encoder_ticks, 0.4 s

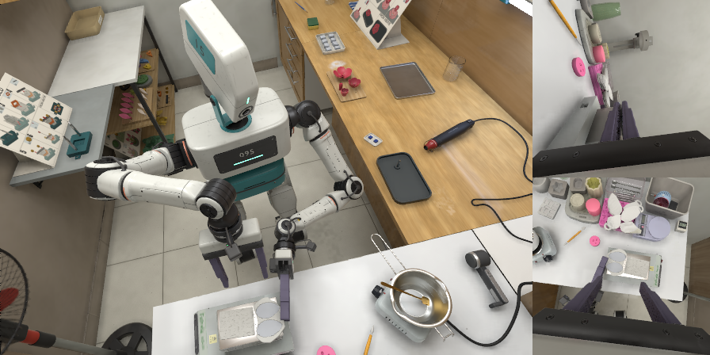R joints 136 22 -111 82 -62 89 61, 514 -116 279, 26 -4 -96, -14 -99 0, 86. L joints 44 18 -70 105 -34 -55 -15, 596 -56 114, 93 -36 0, 0 0 100, 6. Torso joints 203. Base. Camera 781 -63 990, -59 10 -80, 32 94 -12
3594,2296,790,2976,1341,3055,2746,86,2548,2251,1249,3245,1666,1424,1881,6,203,0,0,2048

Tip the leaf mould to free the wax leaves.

3594,2296,790,2976,1341,3056,2746,86,2442,2198,1374,3252,1667,1476,1726,0,202,0,0,2048
